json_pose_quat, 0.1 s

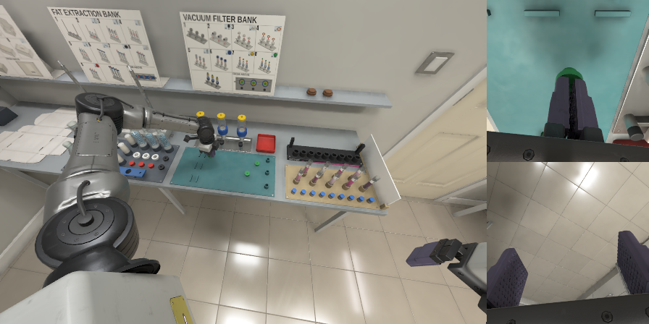R 464 -138 1199, 0 0 -100, 0 -100 0, 94. L 359 577 872, 0 0 -100, 79 61 0, 4. Head 55 54. Camera 201 60 1517, 33 48 -81, 82 -57 0
{"right": {"position": [0.464, -0.138, 1.199], "rotation": [0.000, -1.000, 0.000, 0.000], "gripper": 0.094}, "left": {"position": [0.359, 0.577, 0.872], "rotation": [0.001, 0.443, 0.897, 0.002], "gripper": 0.004}, "head": [0.966, 0.949]}

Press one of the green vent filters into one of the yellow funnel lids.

{"left": {"position": [0.365, 0.584, 0.925], "rotation": [0.000, 0.443, 0.897, 0.001], "gripper": 0.000}}
